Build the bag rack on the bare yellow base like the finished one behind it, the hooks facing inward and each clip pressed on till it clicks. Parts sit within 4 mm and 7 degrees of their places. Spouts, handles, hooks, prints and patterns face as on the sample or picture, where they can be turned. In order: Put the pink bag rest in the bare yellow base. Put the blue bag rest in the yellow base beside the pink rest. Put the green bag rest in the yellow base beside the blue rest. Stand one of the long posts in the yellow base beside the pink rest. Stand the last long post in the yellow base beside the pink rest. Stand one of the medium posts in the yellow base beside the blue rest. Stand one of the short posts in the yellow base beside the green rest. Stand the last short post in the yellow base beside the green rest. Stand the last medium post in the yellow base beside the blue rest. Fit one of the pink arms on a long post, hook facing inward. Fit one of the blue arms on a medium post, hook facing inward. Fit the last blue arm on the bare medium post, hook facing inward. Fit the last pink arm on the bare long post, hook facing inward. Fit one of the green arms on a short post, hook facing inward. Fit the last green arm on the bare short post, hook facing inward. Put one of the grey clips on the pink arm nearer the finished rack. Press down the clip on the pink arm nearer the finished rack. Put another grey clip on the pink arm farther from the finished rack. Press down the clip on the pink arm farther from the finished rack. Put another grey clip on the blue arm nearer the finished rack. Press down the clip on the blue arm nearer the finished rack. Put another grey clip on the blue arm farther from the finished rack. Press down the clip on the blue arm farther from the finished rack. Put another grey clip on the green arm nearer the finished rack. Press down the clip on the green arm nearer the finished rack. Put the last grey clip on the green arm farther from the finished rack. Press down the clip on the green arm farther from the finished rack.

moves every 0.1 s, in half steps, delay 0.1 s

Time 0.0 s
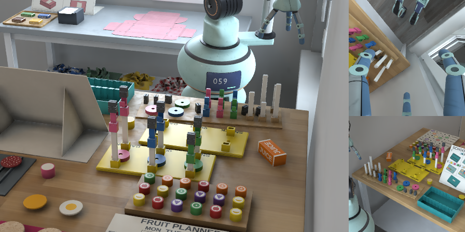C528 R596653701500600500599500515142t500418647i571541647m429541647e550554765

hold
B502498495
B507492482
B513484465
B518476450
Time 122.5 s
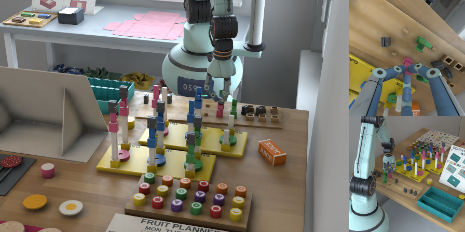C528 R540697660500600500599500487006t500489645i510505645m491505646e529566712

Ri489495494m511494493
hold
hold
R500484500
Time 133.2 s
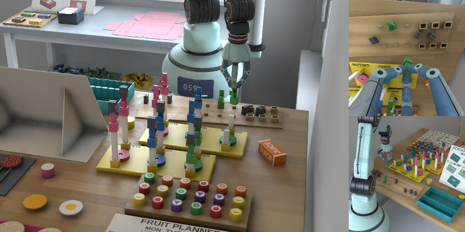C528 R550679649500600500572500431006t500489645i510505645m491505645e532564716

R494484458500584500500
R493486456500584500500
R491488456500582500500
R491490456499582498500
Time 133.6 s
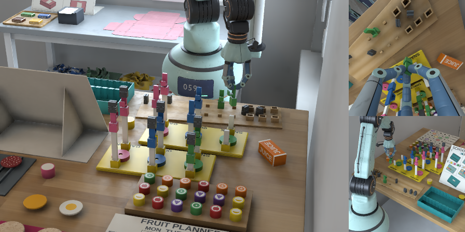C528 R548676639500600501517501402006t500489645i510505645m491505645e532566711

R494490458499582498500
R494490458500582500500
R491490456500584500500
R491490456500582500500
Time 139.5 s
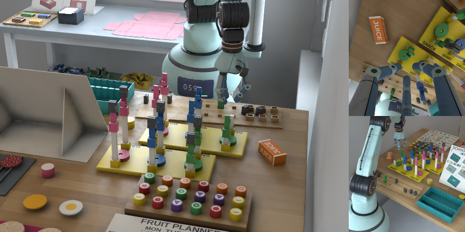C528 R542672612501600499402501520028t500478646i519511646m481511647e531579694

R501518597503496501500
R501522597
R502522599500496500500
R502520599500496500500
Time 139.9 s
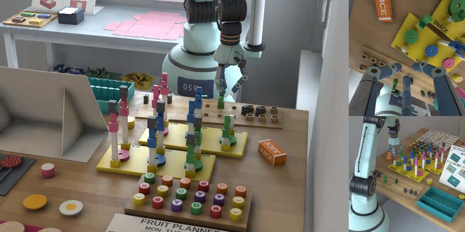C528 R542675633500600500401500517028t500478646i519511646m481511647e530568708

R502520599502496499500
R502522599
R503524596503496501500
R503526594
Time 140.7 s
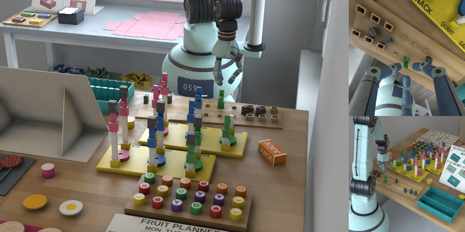C528 R543686674500600499401500512028t500478646i519511646m481511647e528558729

R500516506502500499500
R501506502
hold
hold
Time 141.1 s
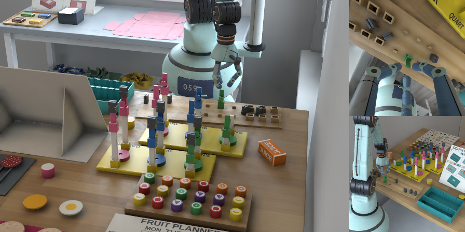C528 R543690677500600500401500512028t500478646i519511646m481511647e528558728

R499514498
R499530498500502500500
R500534500
R500528500
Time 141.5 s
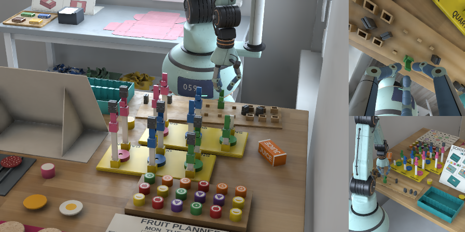C528 R543694677500600500401500512028t500478646i519511646m481511647e529559725

R500518500
hold
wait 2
Rt500511500i490494500m510495500
hold
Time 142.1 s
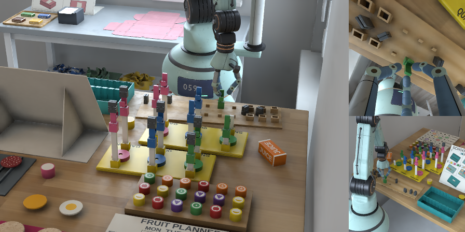C528 R543697677500600500401500513027t500479646i519511646m481511647e530561721

Rt500504500i497498499m503499499
Rt500504498i494496497m507496497
Rt500502500i498499500m503498500
Rt500504499i495497498m506497498
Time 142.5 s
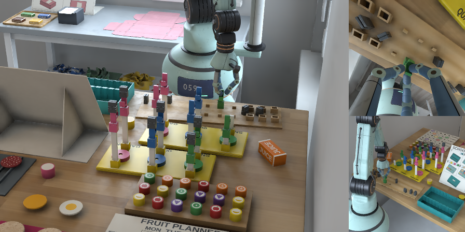C528 R543697677500600500401500513011t500486646i512507646m488507646e530561721

Rt500506497i491495495m509495495
Rt500509495i487493492m513493491
hold
Rm512494493
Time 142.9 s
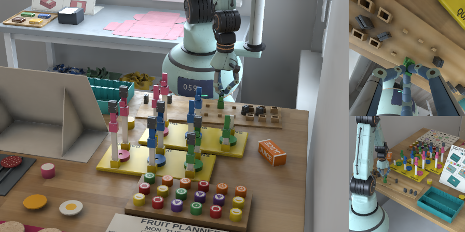C528 R543697677500600500401500513005t500490645i510505645m491505645e530561721

hold
hold
R500482500
R499464496
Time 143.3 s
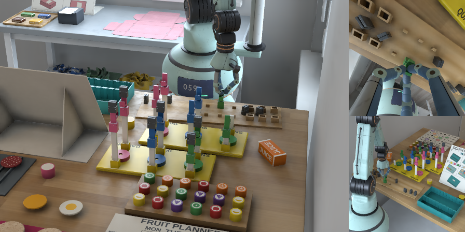C528 R543697677500600500401500513005t500490645i510505645m491505645e530561721

R500454477500502500500
R505452452
R508450425500504500500
R509452410500508500500
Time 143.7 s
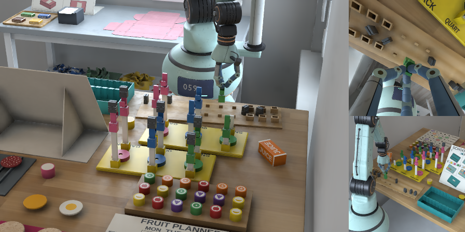C528 R544688672500600500401500513005t500490645i510505645m491505645e529559726

R509456404500508500500
R509456402500506500500
R509456404498508501500
R509458402498508501500
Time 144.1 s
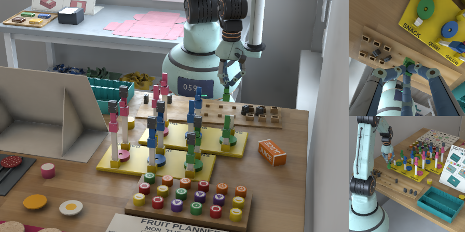C528 R546678651500600500402500519005t500490645i510505645m491505645e530562718

R508468406500506500500
R508480413500504500500
R506498437498504501500i487495494m512495494
R503514465
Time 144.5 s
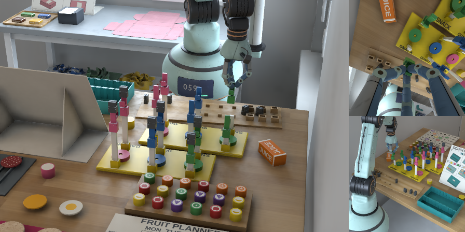C528 R548671629500600501403500524005t500490645i510505645m491505645e532571704

R502512487
R501504496
hold
hold
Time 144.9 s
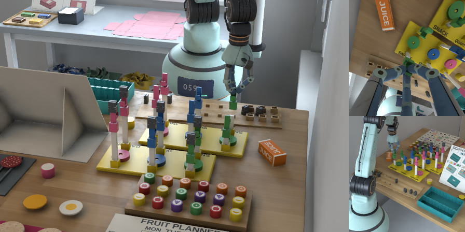C528 R548673626499600500403500525005t500490645i509505646m490505646e533572703

R501512502499498503500
R499522503
R498524501499498503500
R500522500499498503500
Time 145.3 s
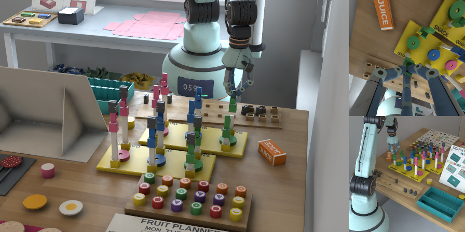C528 R548676626498600499403498523005t500490645i509505646m490505646e533573702

R500518500t500506497i487495492m513495492
R500512500
R500508500
R500508500
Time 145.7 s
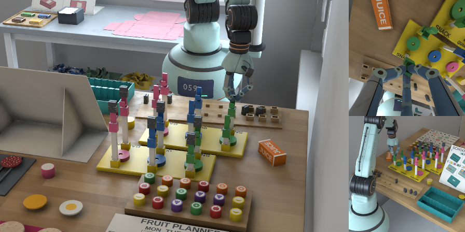C528 R548679626497600499403498523005t500490645i509505645m491505645e534574701

hold
hold
hold
R500508500
R500516500
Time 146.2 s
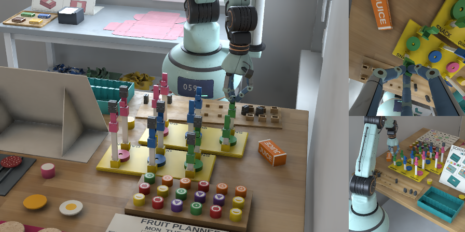C528 R548680626497600499403498523005t500490645i509505645m491505645e534574700

R500522500
R500524500
R500522500
R500520500
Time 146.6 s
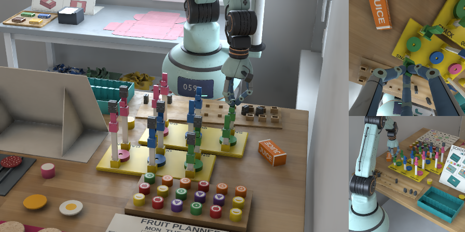C528 R548684626497600499403498523004t500490645i509505645m491505645e534575699

Rm513496493
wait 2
R500504500t500505498i490496495m510497495
R500500500t500502500i497499499m503499499
R500500500t500499500i501500500m499500500
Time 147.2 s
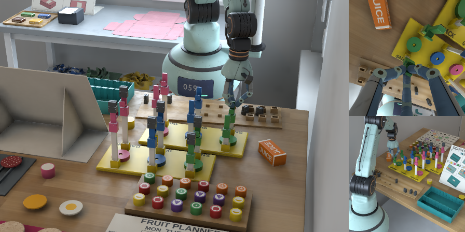C528 R548685626497600499403498523005t500490645i510505645m491505645e534575699

Rt500497500i503501500m497501500
Rt500495500i504502500m496502500
Rt500490500i508505500m492505500
Rt500491501i507505501m493505501
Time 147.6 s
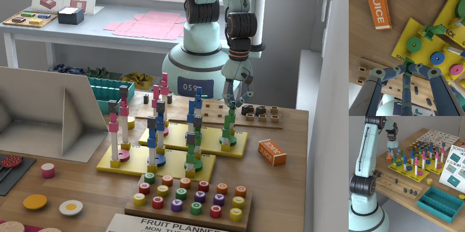C528 R548685626497600499403498523012t500486645i513506645m487506645e534575699

Ri505504501
R500496500t500495501i504503501m496503501
R500484500m497502501
R498468501
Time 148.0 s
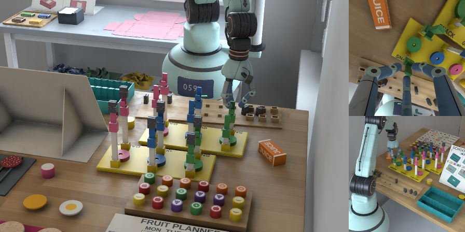C528 R548684626497600499403498523028t500478646i519511646m481511646e534575699

R496452506
R488442515500502500500
R467450539502504499500
R447470561502504499500
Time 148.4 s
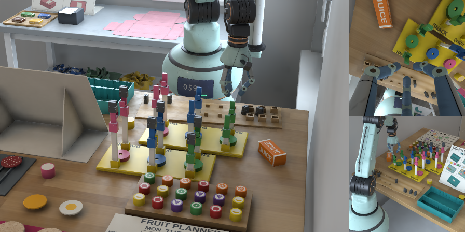C528 R546673628497600499403498524032t500476646i521512646m479512647e533571704

R436492573502506499500
R435508575502508499500
R435516575500508500500
R437518575500508500500
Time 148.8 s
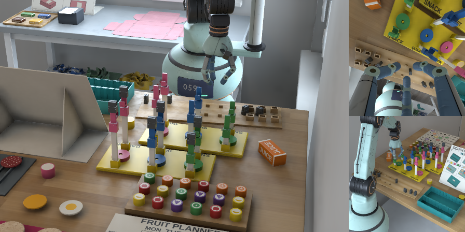C528 R530673646498600499404499529032t500476646i521512646m479512647e526562719

R437520575502506499500
R434520573502506499500
R435520575502508499500
R437518575502508499500
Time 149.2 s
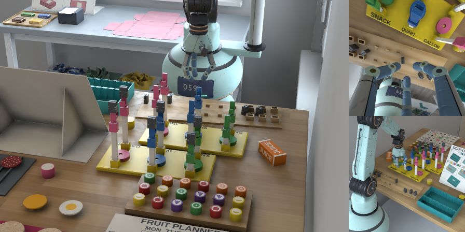C528 R516677663500600499406500534032t500476646i521512646m479512647e522558729

R437522575500508500500
R437528570501508502500
R442540564503506501500
R451554555502504499500
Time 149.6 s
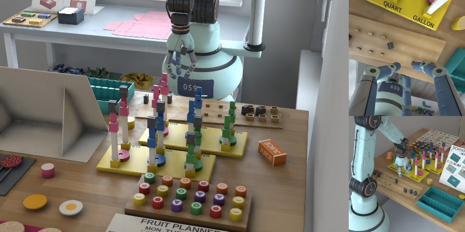C528 R504682677500600499408500539032t500476646i521512646m479512647e520556735

R464568542
R476572527
R487558513501500502500
R497538503
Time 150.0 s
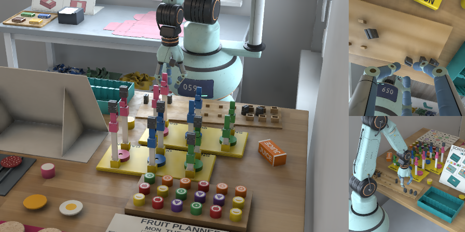C528 R497698685501600500409501540032t500476646i521512646m479512647e514560725

R501518502
hold
R500500500
hold
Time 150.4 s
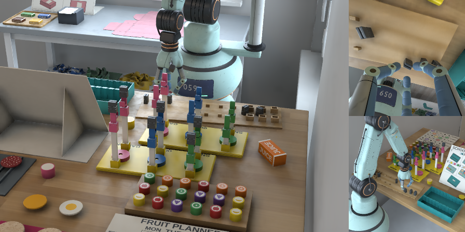C528 R497700685500600500409500540032t500476646i521512646m479512647e514561723

hold
R500500500
R500508500
R500520500500498500500
R499526498
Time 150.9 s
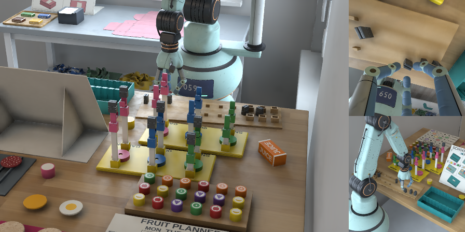C528 R497702685500600500408500540032t500476646i521512646m479512647e513562721

R497526499
R498520501
R501510502
hold
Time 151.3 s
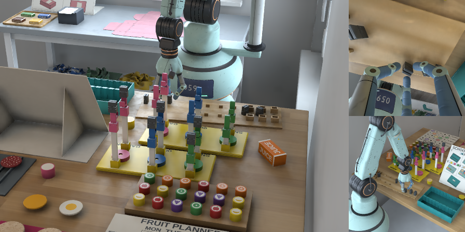C528 R496706685500600500408500540032t500476646i521512646m479512647e511564717

hold
hold
Rt500505500i496498500m505498500
hold
Rm505497500
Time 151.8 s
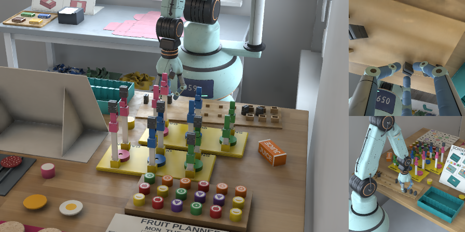C528 R496706685500600500408500540028t500478646i519511646m481511647e511564717

Rt500505500i496498500m505497500
Rt500504500i496498500m504497500
Rt500504500i496498500
Rt500502499i497498499m504498498
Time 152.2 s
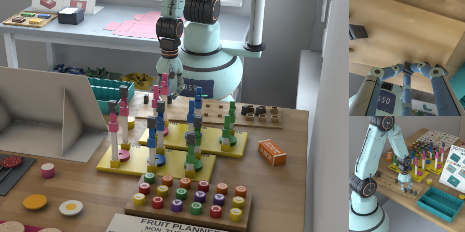C528 R496706685500600500408500540017t500484646i515509647m486508647e511564717

Rt500505497i493496496m508495495
Rt500508496i489493494m513493493
Rt500508496i488494494
Rm511494494
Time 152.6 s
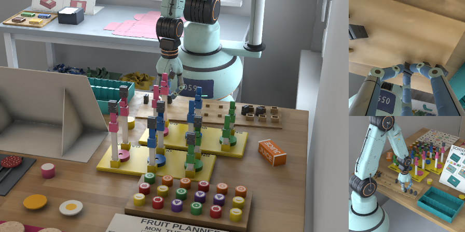C528 R496706685500600500408500540014t500485646i514507646m488507646e511564717

Ri489495494
hold
hold
R499484498
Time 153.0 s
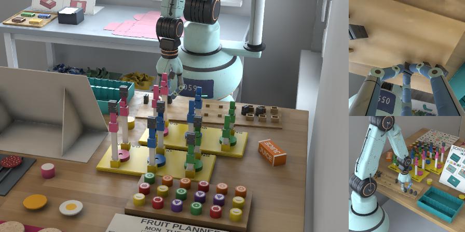C528 R496706685500600500408500540013t500485645i514507646m488506646e511564717

R499464498
R500438500500498500500
R501420502
R501406502500496500500
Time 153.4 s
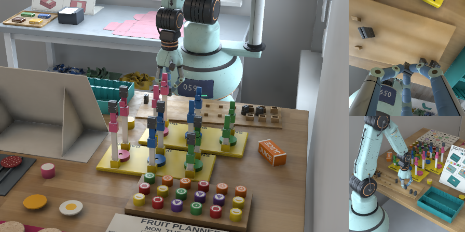C528 R496694685500600500408500539013t500485645i514507646m488506646e516559729

R500400500500494500500
R499398496501494502500
R499400492
R498404475502496499500
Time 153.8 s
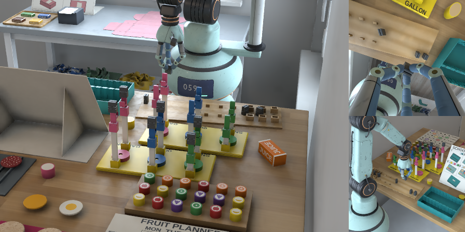C528 R496674684499600499406499535013t500485645i514507646m488506646e522555743

R495414455502494499500
R492432433500494500500
R490450417500494500500
R488466405500494500500
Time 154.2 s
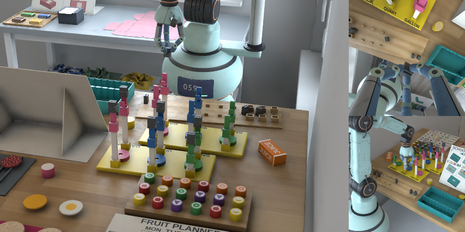C528 R495656671499600500405499531013t500485645i514507646m488506646e522554744

R489478400500494500500
R489484400500494500500
R488484398498494501500
R488486398498494501500
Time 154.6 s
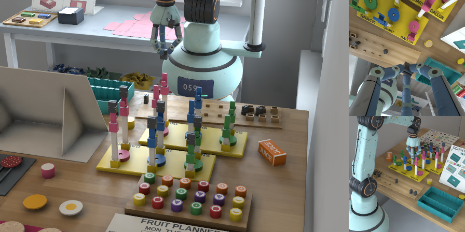C528 R493652652499600500404499527013t500485645i514507646m488506646e518557732

R489486400498496501500
R490486402498496501500
R490490404498496501500
R490498408498496501500m511496495
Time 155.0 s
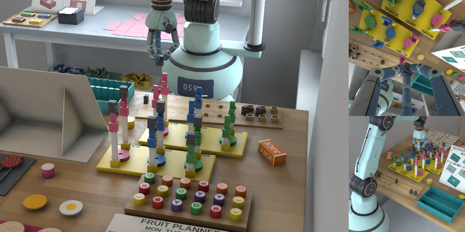C528 R490649630499600500403499524013t500485645i514507646m488506646e514565714

R490508417
R493518443
R497522472
R499514490
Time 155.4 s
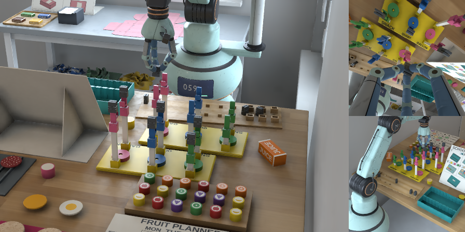C528 R489651615498600500403498523013t500485645i514507646m488507646e511576699

R499504498
hold
hold
R501512502502500499500
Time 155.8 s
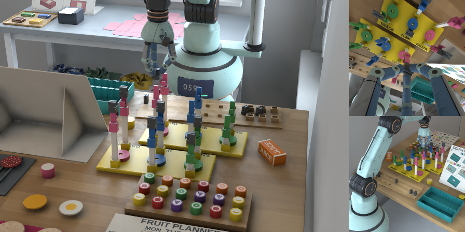C528 R488652614498600499403499523013t500485645i514507646m488507646e511577698

R501524502504502501500
R500528500
R500522500
R499514503
